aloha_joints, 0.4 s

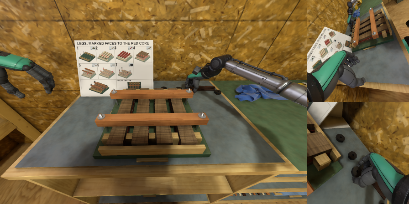R joints 99 43 -81 71 82 -57 5, 702 -216 416, 0 1 -100, 92 40 1, 17, tips 15 24 124, 16 69 125, 7 44 67, -9 40 60, -21 40 54. L joints 72 75 -26 90 111 -99 -44, 474 390 558, 0 0 -100, -44 90 0, 55, tips 15 -12 124, 21 -82 126, 4 -81 125, -13 -82 122, -28 -84 109. Torso joints 169. Base. Head 0 26. Camera 191 0 741, 78 0 -63, 0 -100 0
[1.261, 1.304, -0.459, 1.567, 1.938, -1.734, -0.774, 0.57, 0.015, -0.012, 0.124, 0.021, -0.082, 0.126, 0.004, -0.081, 0.125, -0.013, -0.082, 0.122, -0.028, -0.084, 0.109, 1.725, 0.747, -1.420, 1.238, 1.435, -1.001, 0.091, 0.18, 0.015, 0.024, 0.124, 0.016, 0.069, 0.125, 0.007, 0.044, 0.067, -0.009, 0.040, 0.060, -0.021, 0.040, 0.054, 0.169, 0.000, 0.000, 0.000, 0.000, 0.452]

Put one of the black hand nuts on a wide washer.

[1.262, 1.305, -0.458, 1.568, 1.939, -1.735, -0.773, 0.57, 0.015, -0.012, 0.124, 0.021, -0.082, 0.126, 0.004, -0.082, 0.125, -0.013, -0.082, 0.122, -0.028, -0.084, 0.109, 1.849, 0.744, -1.374, 1.276, 1.441, -1.161, 0.157, 0.03, 0.017, 0.038, 0.121, 0.017, 0.056, 0.122, 0.007, 0.044, 0.063, -0.009, 0.041, 0.057, -0.021, 0.041, 0.051, 0.168, 0.000, 0.000, 0.000, 0.000, 0.452]
